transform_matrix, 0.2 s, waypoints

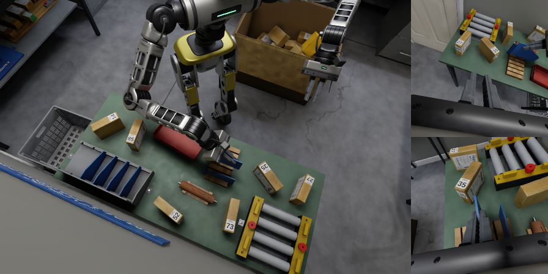R 548 -166 146, 55 49 -68, 67 -74 1, 3. L 490 156 284, 56 -47 -68, -64 -77 0, 14. Base. Camera 732 -399 987, -34 20 -92, 43 90 4
right matrix: 0.505 0.667 0.547 0.548 0.458 -0.745 0.485 -0.166 0.731 0.006 -0.682 0.146; gripper: 0.003
left matrix: 0.520 -0.641 0.565 0.490 -0.434 -0.767 -0.472 0.156 0.736 0.000 -0.677 0.284; gripper: 0.014
base: 0.000 0.000 0.000

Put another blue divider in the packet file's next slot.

right matrix: 0.511 0.658 0.553 0.549 0.452 -0.753 0.478 -0.166 0.731 0.005 -0.682 0.192; gripper: 0.000
